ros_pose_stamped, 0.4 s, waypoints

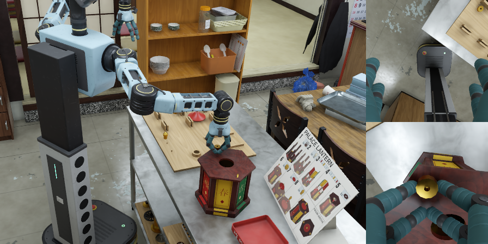R 144 -659 210, 0 0 -100, 53 -85 1, 20, tips 18 -18 131, 19 18 131, -19 6 127, -19 -7 127. L 441 92 442, 0 0 -100, 0 -100 0, 112, tips 19 66 131, 19 -66 131, -19 -66 131, -19 66 131. Base. Camera -1047 -1258 1126, 72 47 -52, 57 -82 5
right_pose: {position: {x: 0.1442, y: -0.6591, z: 0.2100}, orientation: {x: 0.961, y: 0.277, z: 0.001, w: 0.003}}
right_gripper: {position: 0.0198}
right_thumb: {thumb_x: 0.0183, thumb_y: -0.0177, thumb_z: 0.1306}
right_index: {index_x: 0.0186, index_y: 0.0183, index_z: 0.1308}
right_middle: {middle_x: -0.0186, middle_y: 0.0058, middle_z: 0.1266}
right_ring: {ring_x: -0.0186, ring_y: -0.0071, ring_z: 0.1267}
left_pose: {position: {x: 0.4407, y: 0.0918, z: 0.4419}, orientation: {x: -1.000, y: 0.000, z: 0.001, w: 0.001}}
left_gripper: {position: 0.1117}
left_thumb: {thumb_x: 0.0186, thumb_y: 0.0661, thumb_z: 0.1310}
left_index: {index_x: 0.0186, index_y: -0.0661, index_z: 0.1311}
left_middle: {middle_x: -0.0186, middle_y: -0.0661, middle_z: 0.1310}
left_ring: {ring_x: -0.0186, ring_y: 0.0661, ring_z: 0.1310}
base: {forward: 0.0000, left: 0.0000, turn_left: 0.000}

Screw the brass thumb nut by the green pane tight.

right_pose: {position: {x: 0.1431, y: -0.6438, z: 0.2111}, orientation: {x: 0.989, y: -0.151, z: -0.002, w: 0.002}}
right_gripper: {position: 0.0048}
right_thumb: {thumb_x: 0.0183, thumb_y: -0.0039, thumb_z: 0.1259}
right_index: {index_x: 0.0186, index_y: -0.0026, index_z: 0.1230}
right_middle: {middle_x: -0.0186, middle_y: -0.0020, middle_z: 0.1235}
right_ring: {ring_x: -0.0186, ring_y: 0.0007, ring_z: 0.1238}
left_pose: {position: {x: 0.4406, y: 0.0923, z: 0.4420}, orientation: {x: -1.000, y: 0.000, z: 0.000, w: 0.000}}
base: {forward: -0.0001, left: 0.0000, turn_left: 0.000}
